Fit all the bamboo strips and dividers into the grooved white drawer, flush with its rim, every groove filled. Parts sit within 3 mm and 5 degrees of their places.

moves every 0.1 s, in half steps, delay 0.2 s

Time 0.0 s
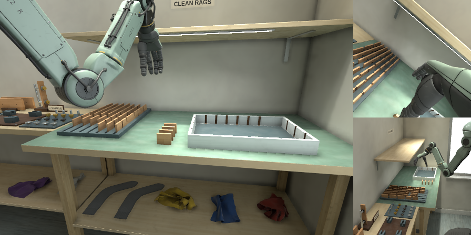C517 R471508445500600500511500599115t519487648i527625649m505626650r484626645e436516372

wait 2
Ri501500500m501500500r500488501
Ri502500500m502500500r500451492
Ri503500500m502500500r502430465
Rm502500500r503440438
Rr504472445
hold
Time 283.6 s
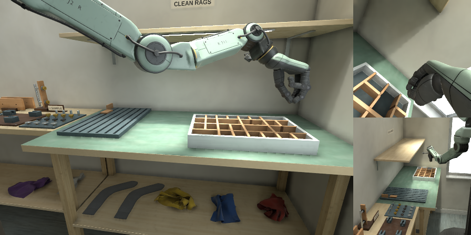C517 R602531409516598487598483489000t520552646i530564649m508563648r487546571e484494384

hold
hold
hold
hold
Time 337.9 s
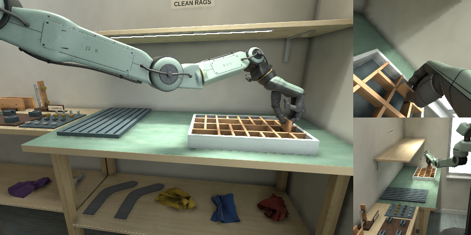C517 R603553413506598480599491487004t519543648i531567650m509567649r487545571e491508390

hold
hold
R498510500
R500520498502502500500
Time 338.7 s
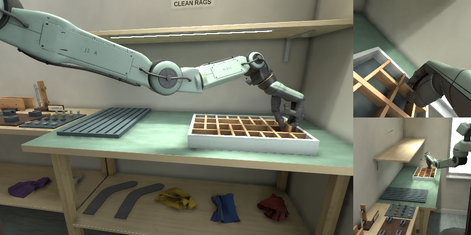C517 R603558413506598482599491487004t519543648i531567650m509567649r487545571e490511389

R498518500
R498512500
R500506500
hold
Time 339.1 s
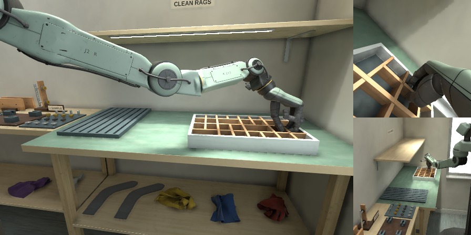C517 R603562413506598482599491487004t519543648i531567650m509567649r487545571e490512389

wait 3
R500502500
hold
hold
Rt501507498i499497499m500497499
R500500500t500499500i500499500m500499500
Ri500501500m500501500
hold
Rt500500499i500501500m500501500
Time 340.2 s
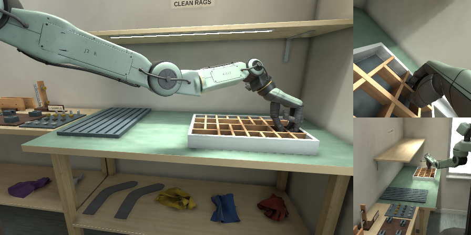C517 R603563413506598482599491487006t519542649i531567650m509567650r487545571e490511389

R498498500t500499500i500502500m500501500
R500494500t500496500i500504500m500504500
R500488500
R500466500t500498500i500503500m500504500r500501502
R500448500r500501505
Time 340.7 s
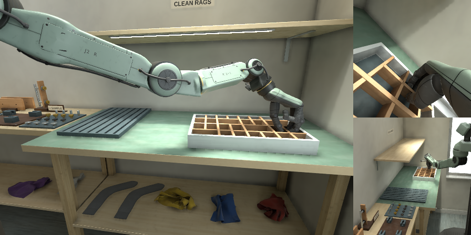C517 R603562413506598482599491487010t519540648i531570650m509569650r487545571e490512389

R500448500t500501500i500501500r500501505
R498462500i500501500r500502505
R500480500r500502504
hold
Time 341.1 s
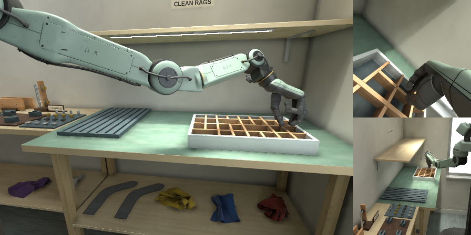C517 R603553413507598482599491487015t519538648i531573650m509573650r487546575e491510389

hold
Rr500500501
R498498500t500498500i500502500m499502500
R492484498t500495500i500505500m499506500
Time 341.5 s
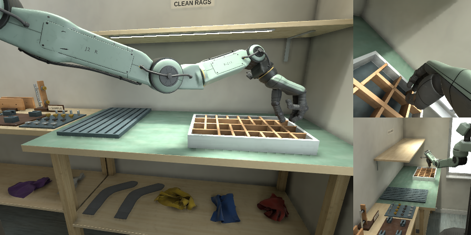C517 R603551413506598482599491487015t519539649i531573650m509573650r487548579e491509389

R486470495t500491500i500509500m500509500
R478464491t500489500i500511500m500510500
R466464487t500489500i500511500m500511500
R461468482t500489500i500511500m500511500
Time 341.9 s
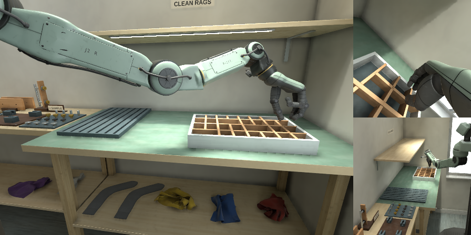C517 R602547413506598482599491487025t519534649i531578650m508579650r487548579e490511389

R459470482t501489500i500510500m500510500
R457474482
R457476482
R457476482t500499500
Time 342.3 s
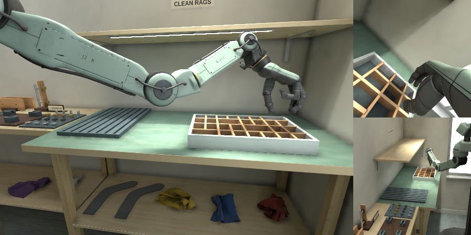C517 R594540409507598482599491487053t519520649i531592650m508592650r487548579e486520387

R459474482
R463478485
R470484489
R484490493
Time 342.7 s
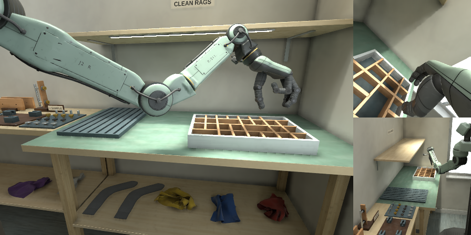C517 R584534405507598482599490487060t520516649i531595650m508595650r487548579e483526386

hold
hold
R500500500
hold
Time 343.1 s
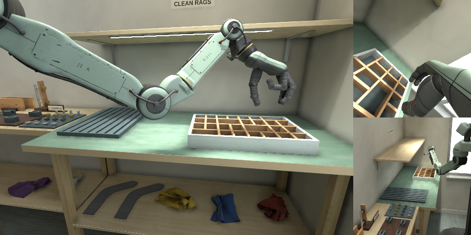C517 R580532404507598482599491487059t520517649i531595650m508595650r487548579e482528386

hold
hold
hold
hold
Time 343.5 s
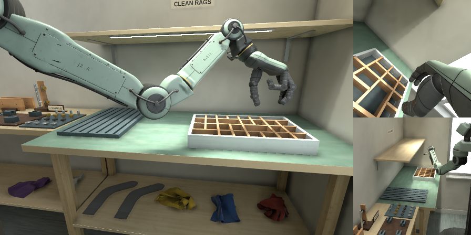C517 R580532404506598482599491487059t520517649i531595650m508595650r487548579e482528386

hold
hold
hold
hold
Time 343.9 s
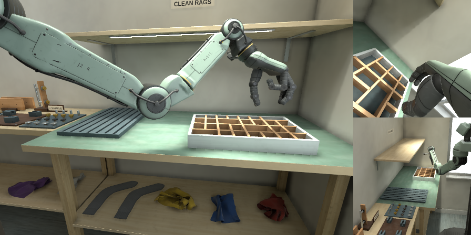C517 R580532404506598482599491487059t520517649i531595650m508595650r487548579e482528386

done
